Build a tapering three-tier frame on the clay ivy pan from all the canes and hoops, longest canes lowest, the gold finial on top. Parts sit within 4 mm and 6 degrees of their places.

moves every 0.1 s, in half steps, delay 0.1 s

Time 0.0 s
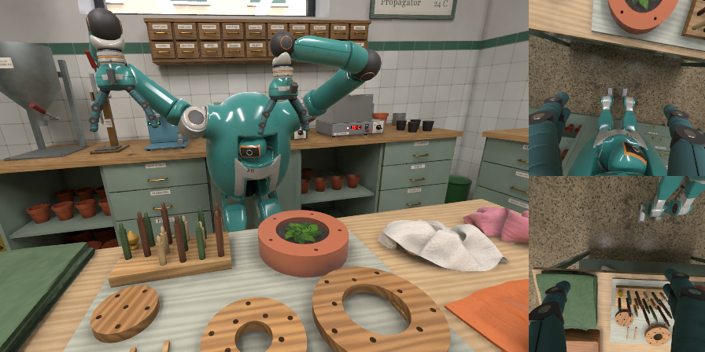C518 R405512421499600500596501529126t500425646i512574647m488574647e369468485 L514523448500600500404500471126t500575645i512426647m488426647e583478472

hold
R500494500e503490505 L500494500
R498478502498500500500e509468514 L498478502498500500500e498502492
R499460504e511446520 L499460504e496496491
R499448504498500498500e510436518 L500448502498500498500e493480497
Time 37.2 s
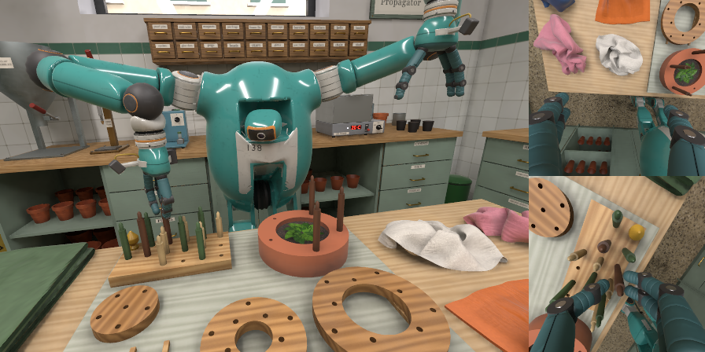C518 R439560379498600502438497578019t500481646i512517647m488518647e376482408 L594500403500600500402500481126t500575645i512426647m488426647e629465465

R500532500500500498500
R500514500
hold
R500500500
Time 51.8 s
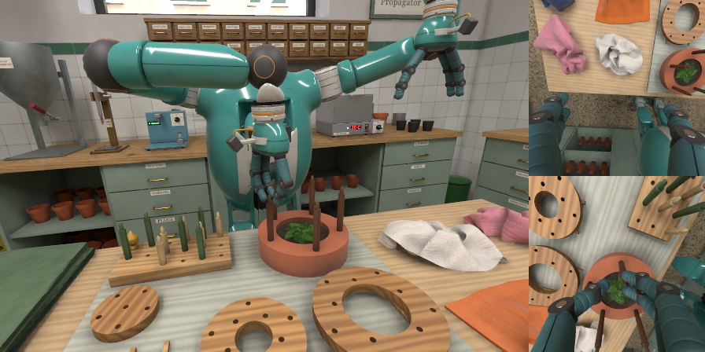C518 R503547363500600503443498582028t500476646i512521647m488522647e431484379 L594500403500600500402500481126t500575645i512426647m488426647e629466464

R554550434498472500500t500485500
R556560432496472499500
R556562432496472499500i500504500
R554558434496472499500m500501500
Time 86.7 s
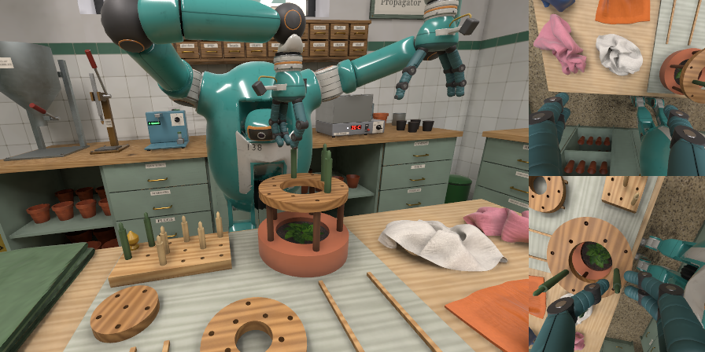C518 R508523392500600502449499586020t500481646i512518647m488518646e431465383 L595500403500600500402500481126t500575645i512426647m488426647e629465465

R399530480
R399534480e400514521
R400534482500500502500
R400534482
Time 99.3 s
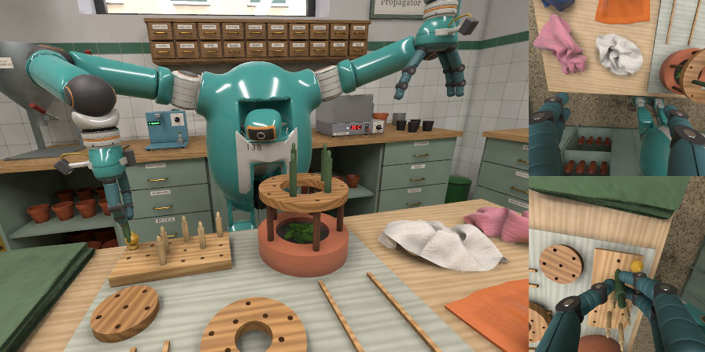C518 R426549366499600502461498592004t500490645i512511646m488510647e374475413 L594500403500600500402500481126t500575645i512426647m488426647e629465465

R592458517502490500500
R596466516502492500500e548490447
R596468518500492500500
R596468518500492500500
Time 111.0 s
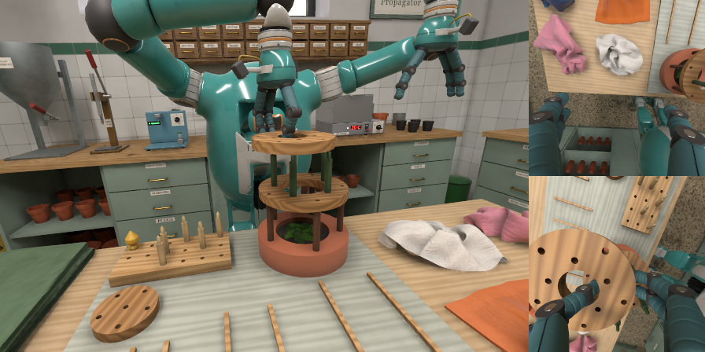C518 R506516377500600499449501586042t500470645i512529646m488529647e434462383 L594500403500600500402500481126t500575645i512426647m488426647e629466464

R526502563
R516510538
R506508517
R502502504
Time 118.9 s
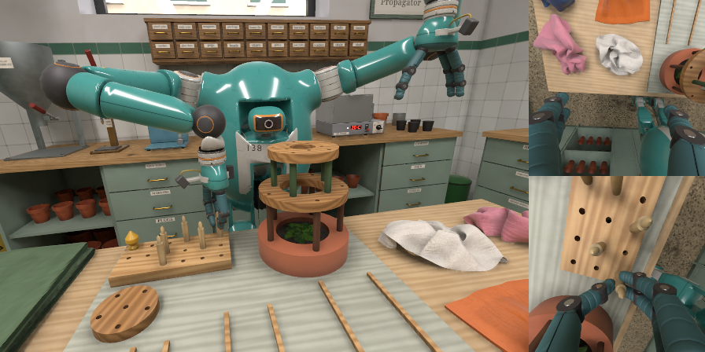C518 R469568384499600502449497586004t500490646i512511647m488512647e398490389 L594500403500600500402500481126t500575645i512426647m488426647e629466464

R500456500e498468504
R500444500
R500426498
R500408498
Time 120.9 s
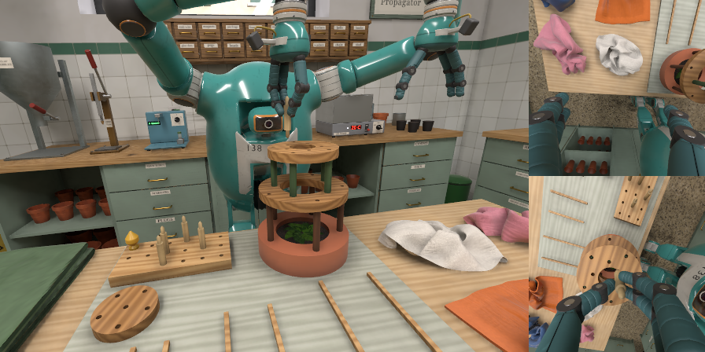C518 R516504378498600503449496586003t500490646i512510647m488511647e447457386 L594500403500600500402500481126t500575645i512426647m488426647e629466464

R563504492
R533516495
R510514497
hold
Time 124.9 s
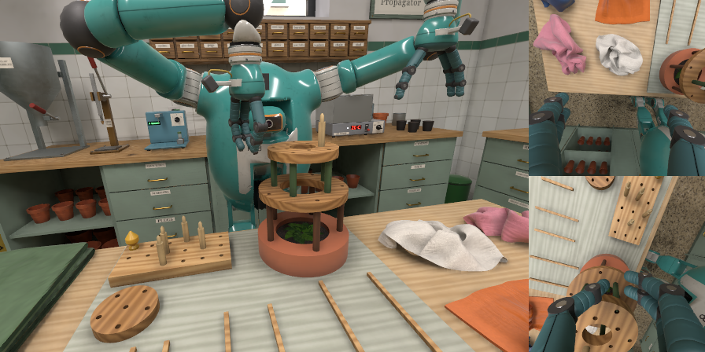C518 R485524374499600503449496586019t500481646i512518647m488517647e413467386 L594500403500600500402500481126t500575645i512426647m488426647e629466465

R410548493498498500500
R414552496
R426562497
R442572496
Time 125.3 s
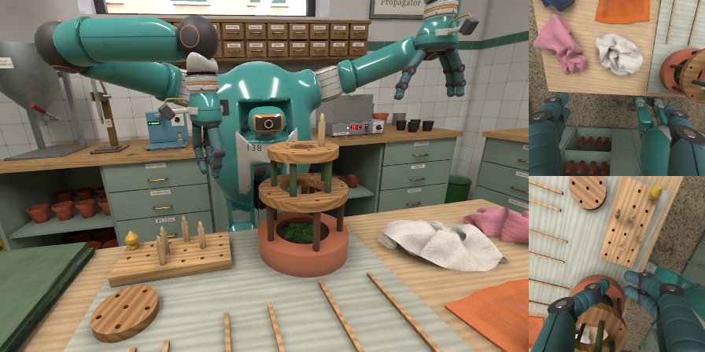C518 R466536373499600502449497586019t500481646i512518647m488517647e396473393 L594500403500600500402500481126t500575645i512426647m488426647e629466465

R462580496e473528511
R478582498
R492578501
R498574502
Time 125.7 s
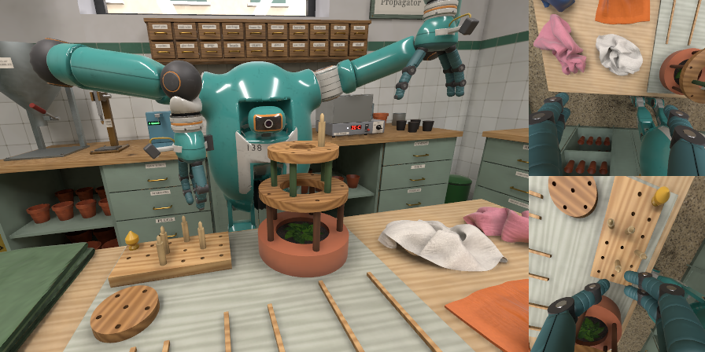C518 R461554373498600503449497586019t500481646i512518647m488517647e392481394 L594500403500600500402500481126t500575645i512426647m488426647e629466465

R500562500
R502554500
R502548500
R500540500
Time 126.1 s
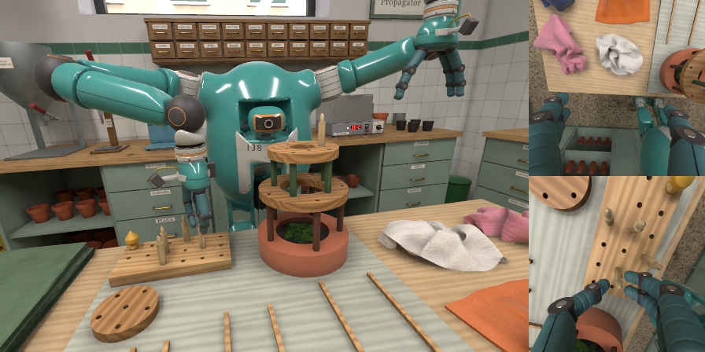C518 R461566373498600503448497586019t500481646i512518647m488517647e393487392 L594500403500600500402500481126t500575645i512426647m488426647e629466465

R500522500
hold
hold
Rt500505500i500495500m500495500
Rt500506500
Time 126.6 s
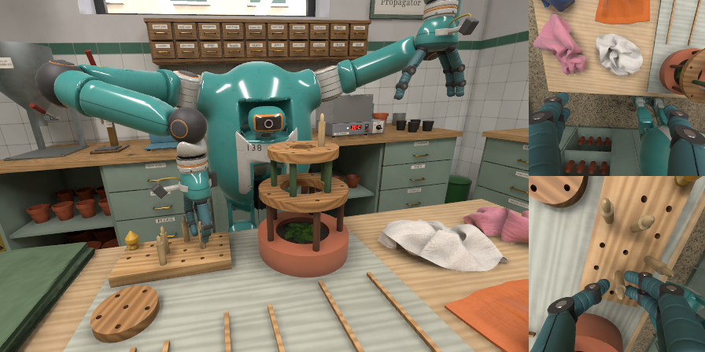C518 R461569373498600502449497586018t500482646i512517647m488517647e394489392 L594500403500600500402500481126t500575645i512426647m488426647e629466465

Rt500506500i500495500m500495500
Rt500506500i500494500m500494500
Rt500506500i500495500m500495500
Rt500506500i500494500m500494500
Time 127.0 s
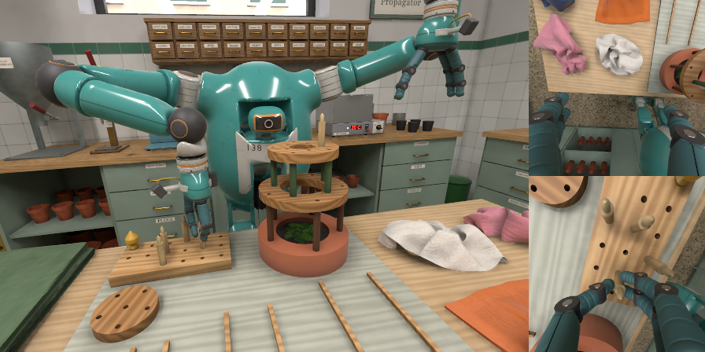C518 R461569373498600502449497586005t500489646i512512647m488511647e394489392 L594500403500600500402500481126t500575645i512426647m488426647e629466464

Rt500501499i500500499m500494499
Rt500505497i500496498m500497498
R498498500t500506497m500497498
R500486500m500498499
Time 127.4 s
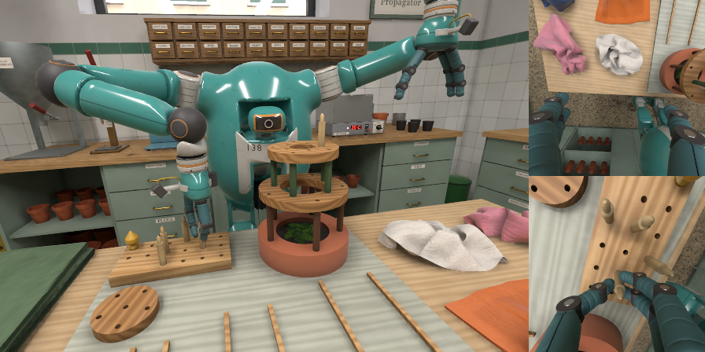C518 R461569373498600502449497586003t500490646i512511647m488509647e394489392 L594500403500600500402500481126t500575645i512426647m488426647e629466464

R500470500t500505498
R500454500m500497499e495470506
R500442500e495464508
R500424500e493460509
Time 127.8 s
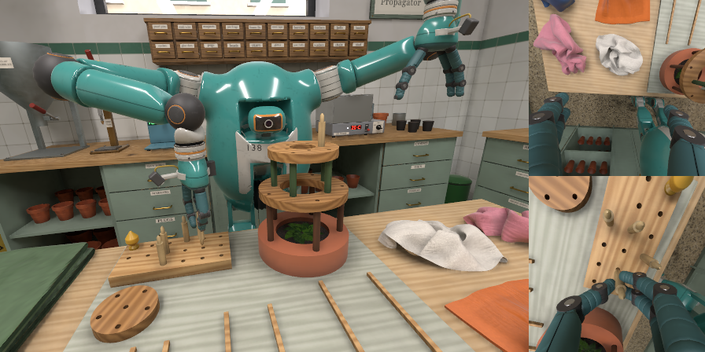C518 R461559373498600502449497586003t500490646i512511647m488510647e393483393 L594500403500600500402500481126t500575645i512426647m488426647e629465465

R500406500e493454511
R500398498
R500394498
R502396500
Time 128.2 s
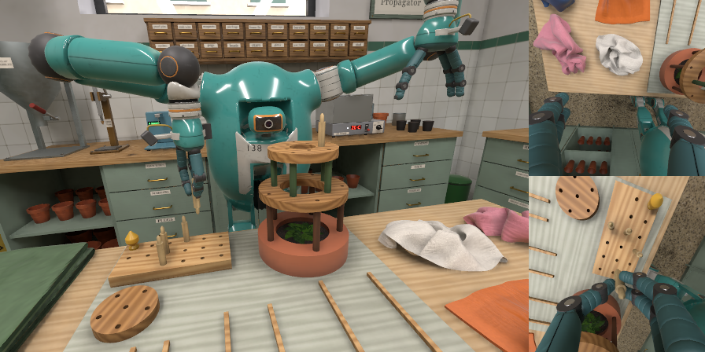C518 R461537373499600502449498586003t500490646i512511647m488509647e391473396 L594500403500600500402500481126t500575645i512426647m488426647e629466464

R506398501
R522402502500498500500
R541412508500494500500e539458490
R567434515502486502500
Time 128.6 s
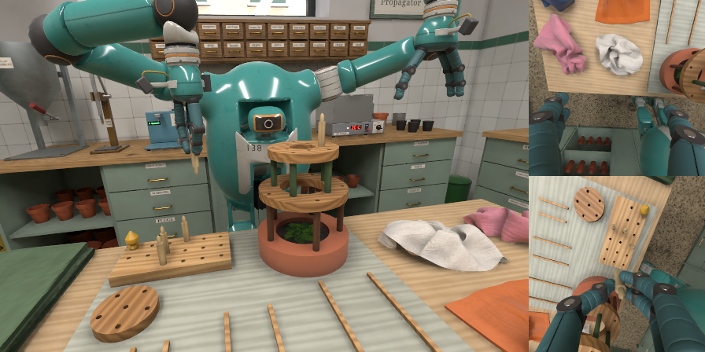C518 R465516374499600502447498585003t500490646i512511647m488509647e396464396 L594500403500600500402500481126t500575645i512426647m488426647e629466464

R586456521502478502500
R598472524502476500500
R600478524500476500500
R600484524500476500500
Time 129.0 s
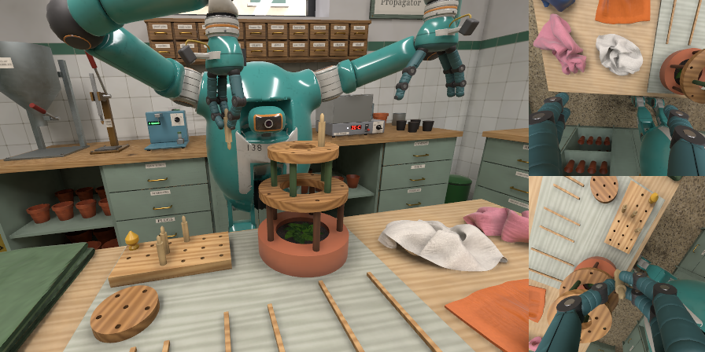C518 R486508379497600503433496574003t500490646i512511647m488509647e415460388 L594500403500600500402500481126t500575645i512426647m488426647e629466464

R600484524500478498500
R600482524500478498500
R600482524500478500500e599482498
R598484524500478500500
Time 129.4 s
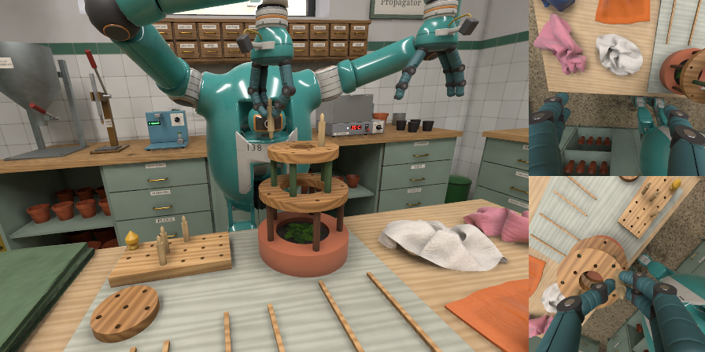C518 R508504384497600503421496561003t500490646i512511647m488509647e437457385 L594500403500600500402500481126t500575645i512426647m488426647e629466464

R590486521500480498500
R561500514500486498500
R529516507500492498500
R508514503
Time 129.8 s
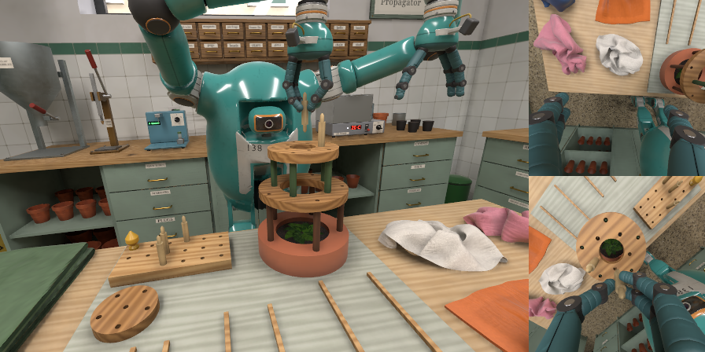C518 R522504387497600503415496552003t500490646i512511647m488509647e451457386 L595500403500600500402500481126t500575645i512426647m488426647e629466464

hold
R500500500
hold
hold
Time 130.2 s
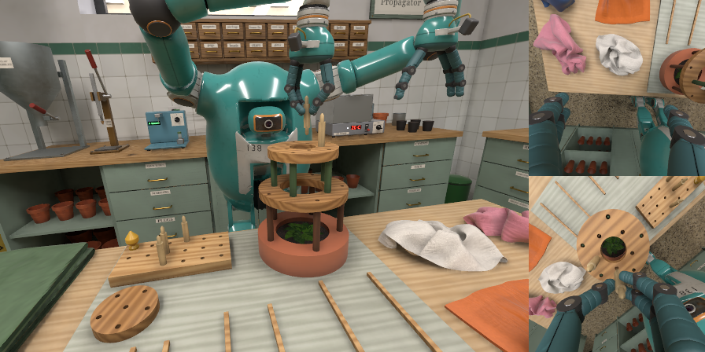C518 R522505387497600503415496552003t500490646i512511647m488509647e451458386 L594500403500600500402500481126t500575645i512426647m488426647e629466464

hold
R502514500502500502500
R504526500504500502500
R502528500
R500522498
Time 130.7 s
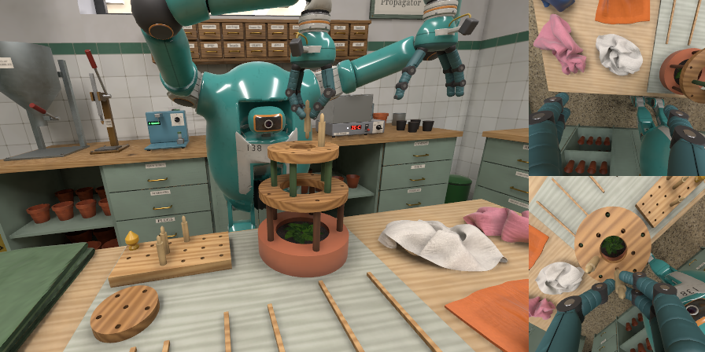C518 R523508387496600505415494552003t500490646i512511647m488509647e451460385 L594500403500600500402500481126t500575645i512426647m488426647e629466464

R500524500t500504499m500496498
R500526500
R500518500
hold
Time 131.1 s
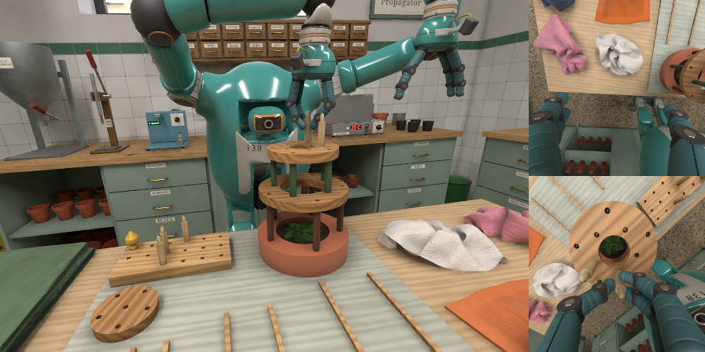C518 R523514387496600505415494552003t500490646i512511647m488509647e451462384 L594500403500600500402500481126t500575645i512426647m488426647e629466464

hold
Rt500503499i500497499m500497499
Rt500501500i500499500m500499500
Rt500499500i500501500m500501500
Rt500498500i500502500m500502500
Rt500496500i500504500m500504500
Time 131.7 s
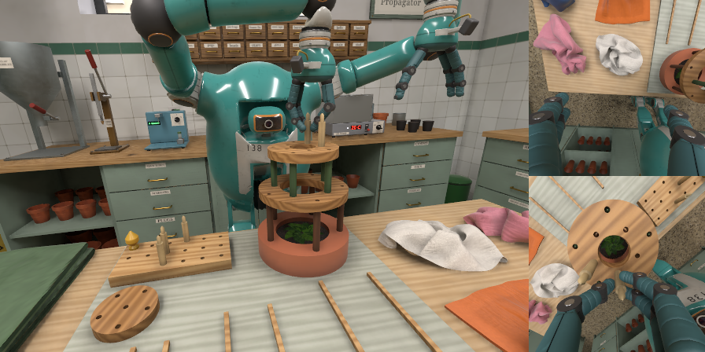C518 R523514387496600504415494552005t500489647i512512647m488510647e451462384 L594500403500600500402500481126t500575645i512426647m488426647e629466464

Rt500496500i500505500m500505500
Rt500492500i500508500m500508500
Rt500494499i500504500m500505500
Rt500497499i500501500
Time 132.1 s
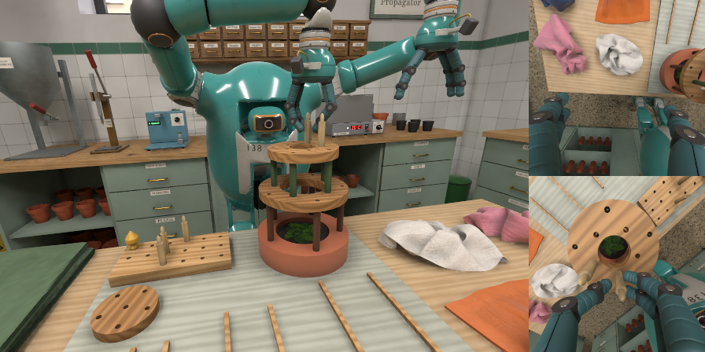C518 R523514387496600504415494552019t500482646i512519647m488517647e451462384 L594500403500600500402500482126t500575645i512426647m488426647e629466464

hold
R500496500
R500476500
R494456499
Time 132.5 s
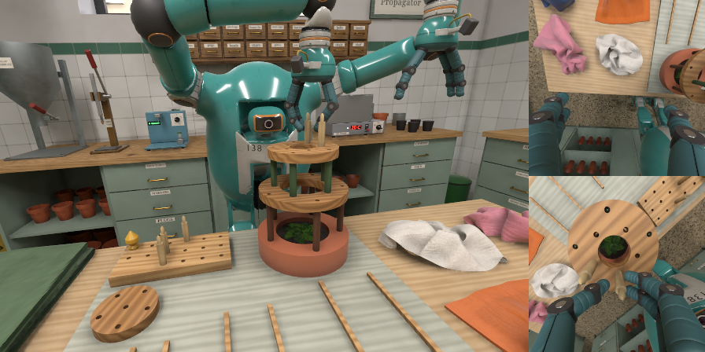C518 R523512387496600504415494552019t500481646i512518647m488517647e451461385 L594500403500600500402500481126t500575645i512426647m488426647e629466464

R470464497500504500500
R440488494500510500500
R418518492500514500500
R408538491498514500500
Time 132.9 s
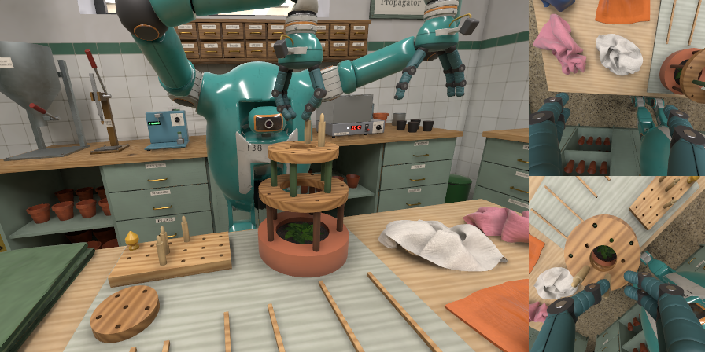C518 R511509386497600504418495557019t500481646i512518647m488517647e440460384 L594500403500600500402500481126t500575645i512426647m488426647e629466464

R404548491498516500500
R404548493500516500500
R404548493500516500500e404518515
R404548491500516502500
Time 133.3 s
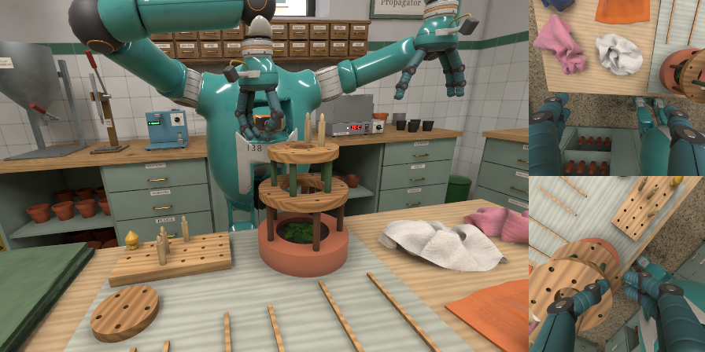C518 R490520384498600503426496567019t500481646i512518647m488517647e417465385 L594500403500600500402500481126t500575645i512426647m488426647e629466464

R404548491500514502500
R406550491500514500500
R406548491498516500500
R406548491498516500500
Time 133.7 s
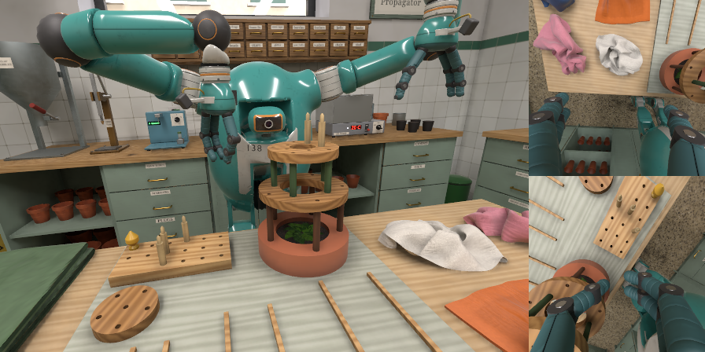C518 R469530382498600503434497575019t500481646i512518647m488517647e397470393 L594500403500600500402500481126t500575645i512426647m488426647e629466464

R410554493498516500500
R420562494500518500500
R438572494e456520534
R458580496e474522518
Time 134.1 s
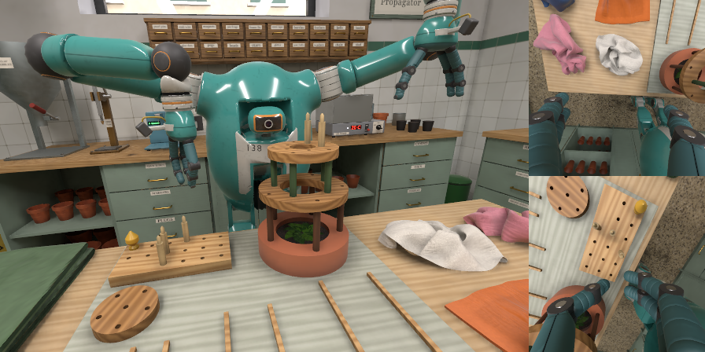C518 R452544381499600503443497582019t500481646i512518647m488517647e383475403 L594500403500600500402500481126t500575645i512426647m488426647e629466465

R478580498
R492576499
R498562500498502500500
R500556502
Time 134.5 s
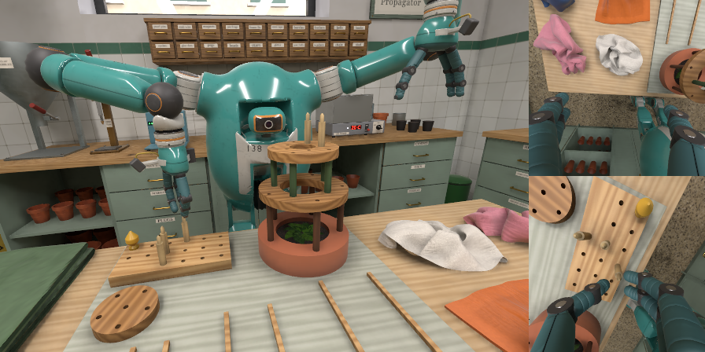C518 R449561381499600503443497582019t500481646i512518647m488517647e382482402 L594500403500600500402500481126t500575645i512426647m488426647e629466464

R500548500
R500540500
R500524500
hold
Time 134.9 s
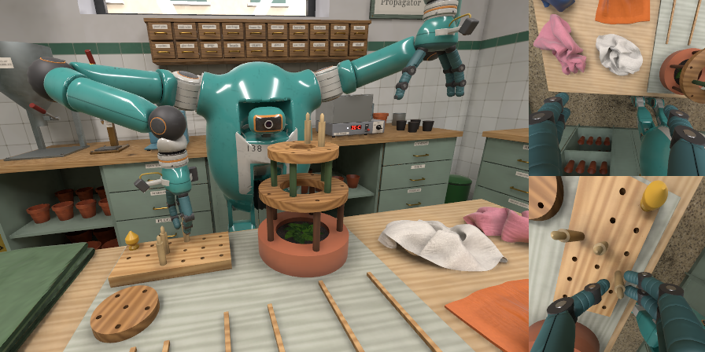C518 R449569381499600502443497582019t500481646i512518647m488517647e382486400 L594500403500600500402500481126t500575645i512426647m488426647e629466464

hold
hold
Rt500505500i500494500m500495500
hold
Rt500505500i500494500m500495500
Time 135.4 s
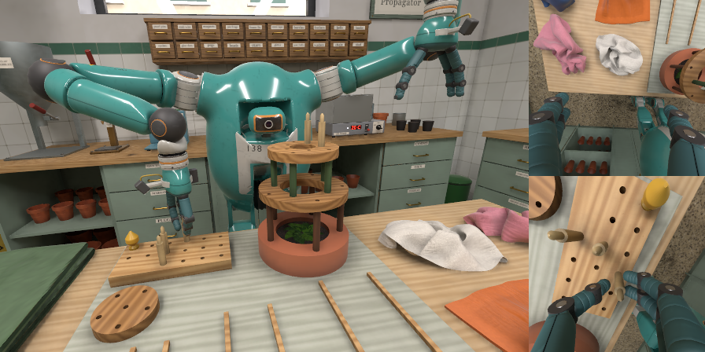C518 R449569381499600502443498582013t500485646i512514647m488515647e382486400 L594500403500600500402500481126t500575645i512426647m488426647e629466464

Rt500505500i500494500m500494500
Rt500505500i500494500m500495500
Rt500505500i500494500m500494500
Rt500502499i500498499m500498499
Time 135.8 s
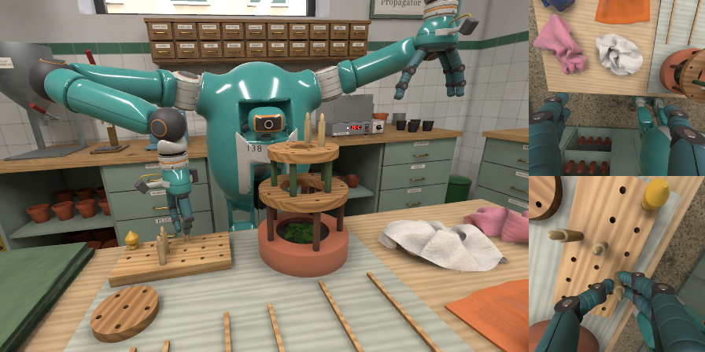C518 R449569381499600502443498582004t500488646i512508647m488511648e382486400 L594500403500600500402500481126t500575645i512426647m488426647e629466464

Rt500504498i500498499m500496498
R500492500
R500476500i500499499
R500460498
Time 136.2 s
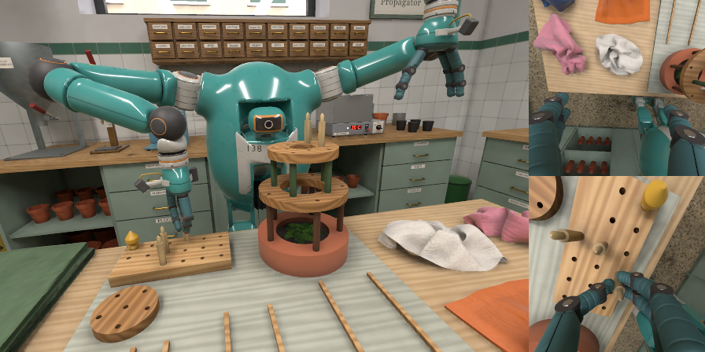C518 R449567381499600502443498582004t500489646i512508647m488511647e382485401 L594500403500600500402500482126t500575645i512426647m488426647e629466464

R500448500
R500430500e497462512
R500410498e496452516
R500398498
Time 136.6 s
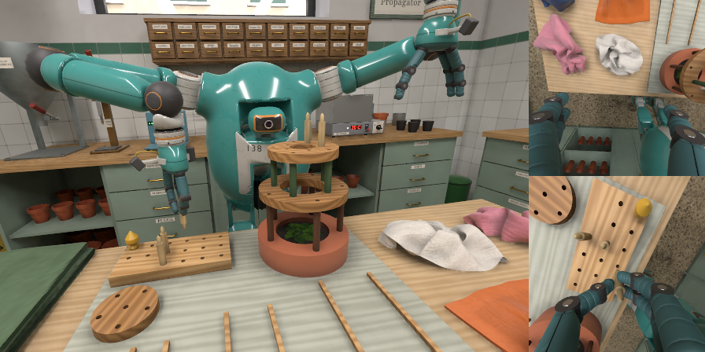C518 R449551380499600502443498582004t500489646i512508647m488511647e381477404 L594500403500600500402500481126t500575645i512426647m488426647e629466464

R500394500
R510396497
R529400495
R551414491502500502500
